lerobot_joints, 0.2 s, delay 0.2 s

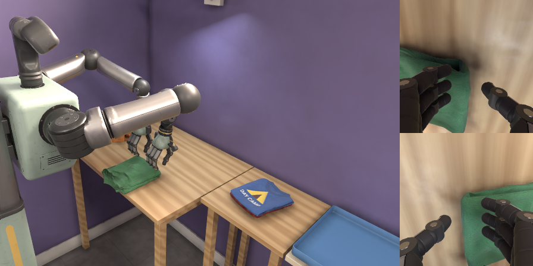R joints 105 21 -115 98 -68 21 -14, 492 -81 66, -16 6 -99, -99 -2 16, 42, tips 0 -31 145, 23 29 147, 0 29 147, -23 29 147. L joints 105 19 -114 96 -68 22 -13, 493 69 65, -17 -6 -98, 99 0 -17, 42, tips 0 31 145, 23 -29 147, 0 -29 147, -23 -29 147. Torso joints 675. Base. Camera -227 -1024 788, 65 63 -43, 72 -69 6
{"right_j1.pos": 105.3, "right_j2.pos": 21.3, "right_j3.pos": -114.7, "right_j4.pos": 98.2, "right_j5.pos": -67.8, "right_j6.pos": 20.9, "right_j7.pos": -14.4, "right_grip.pos": 34, "right_thumb_x.pos": 0.0, "right_thumb_y.pos": -30.7, "right_thumb_z.pos": 144.9, "right_index_x.pos": 23.0, "right_index_y.pos": 29.1, "right_index_z.pos": 147.0, "right_middle_x.pos": 0.0, "right_middle_y.pos": 29.3, "right_middle_z.pos": 146.6, "right_ring_x.pos": -23.0, "right_ring_y.pos": 29.1, "right_ring_z.pos": 146.6, "left_j1.pos": 104.7, "left_j2.pos": 19.4, "left_j3.pos": -114.1, "left_j4.pos": 96.4, "left_j5.pos": -68.3, "left_j6.pos": 21.5, "left_j7.pos": -13.3, "left_grip.pos": 33, "left_thumb_x.pos": 0.0, "left_thumb_y.pos": 30.7, "left_thumb_z.pos": 144.8, "left_index_x.pos": 23.0, "left_index_y.pos": -28.6, "left_index_z.pos": 147.0, "left_middle_x.pos": 0.0, "left_middle_y.pos": -28.8, "left_middle_z.pos": 146.7, "left_ring_x.pos": -23.0, "left_ring_y.pos": -29.0, "left_ring_z.pos": 146.5, "t1.pos": 674.9, "forward.pos": 0.0, "left.pos": 0.0, "turn_left.pos": 0.0}

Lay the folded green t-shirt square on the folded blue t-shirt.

{"right_j1.pos": 102.6, "right_j2.pos": 21.1, "right_j3.pos": -115.4, "right_j4.pos": 98.5, "right_j5.pos": -66.5, "right_j6.pos": 18.3, "right_j7.pos": -13.8, "right_grip.pos": 33, "right_thumb_x.pos": 0.0, "right_thumb_y.pos": -31.1, "right_thumb_z.pos": 144.9, "right_index_x.pos": 23.0, "right_index_y.pos": 29.1, "right_index_z.pos": 147.0, "right_middle_x.pos": 0.0, "right_middle_y.pos": 28.5, "right_middle_z.pos": 146.6, "right_ring_x.pos": -23.0, "right_ring_y.pos": 28.7, "right_ring_z.pos": 146.6, "left_j1.pos": 102.1, "left_j2.pos": 19.3, "left_j3.pos": -114.7, "left_j4.pos": 97.2, "left_j5.pos": -66.8, "left_j6.pos": 18.7, "left_j7.pos": -12.4, "left_grip.pos": 33, "left_thumb_x.pos": 0.0, "left_thumb_y.pos": 30.2, "left_thumb_z.pos": 144.8, "left_index_x.pos": 23.0, "left_index_y.pos": -28.3, "left_index_z.pos": 147.0, "left_middle_x.pos": 0.0, "left_middle_y.pos": -29.4, "left_middle_z.pos": 146.7, "left_ring_x.pos": -23.0, "left_ring_y.pos": -29.2, "left_ring_z.pos": 146.5, "t1.pos": 674.7, "forward.pos": 0.0, "left.pos": 0.0, "turn_left.pos": 0.0}
